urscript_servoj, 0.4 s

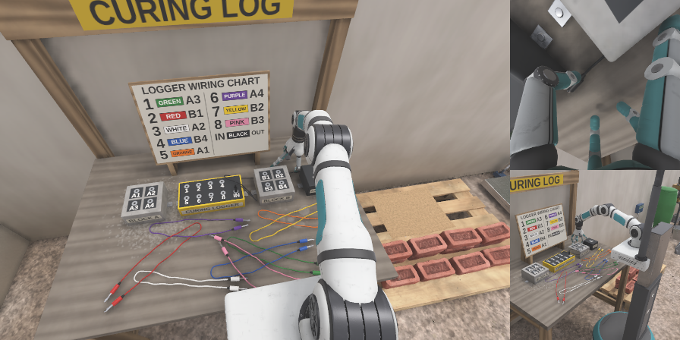R joints 12 73 52 0 55 -7, 748 -151 37, 0 0 -100, 99 -10 0, 78, tips 0 -47 146, 112 -36 130, 27 38 146, -28 38 147, -113 -36 129. Torso joints 804. Base. Camera 20 172 896, 63 -12 -77, -18 -98 0
servoj([0.2170, 1.2701, 0.9075, -0.0009, 0.9641, -0.1149])
rq_move(129)
set_thumb([0.000, -0.047, 0.146])
set_index([0.112, -0.036, 0.130])
set_middle([0.027, 0.038, 0.146])
set_ring([-0.028, 0.038, 0.147])
set_little([-0.113, -0.036, 0.129])
set_torso([0.804])
set_base([0.000, 0.000, 0.0000])

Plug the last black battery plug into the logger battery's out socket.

servoj([0.2155, 1.3151, 0.8734, -0.0014, 0.9515, -0.1135])
rq_move(141)
set_thumb([0.000, -0.042, 0.145])
set_index([0.113, -0.036, 0.130])
set_middle([0.024, 0.034, 0.145])
set_ring([-0.025, 0.034, 0.144])
